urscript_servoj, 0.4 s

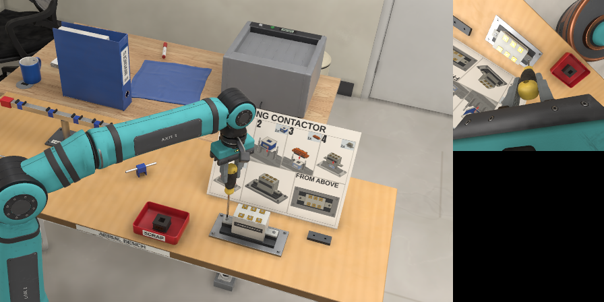R joints 37 0 88 0 90 -93, 544 -359 215, 1 -1 -100, -83 55 -1, 31. Camera -531 -771 1230, 72 29 -63, 41 -91 6
servoj([0.6403, 0.0082, 1.5419, 0.0014, 1.5790, -1.6232])
rq_move(183)

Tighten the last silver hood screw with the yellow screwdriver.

servoj([0.6388, 0.0153, 1.5377, -0.0010, 1.5876, -2.6955])
rq_move(205)
